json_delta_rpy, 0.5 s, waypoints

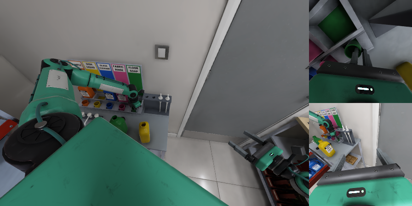R 498 -181 251, 47 83 -30, 87 -49 -1, 100. L 475 454 37, 1 0 -100, -30 -95 0, 14. Base. Camera 119 43 738, 54 35 -76, 55 -84 0

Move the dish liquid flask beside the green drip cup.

{"right": {"position": {"x": 0.1, "y": 0.0, "z": -0.1}}, "left": {"position": {"x": 1.7, "y": -0.7, "z": 27.1}}}
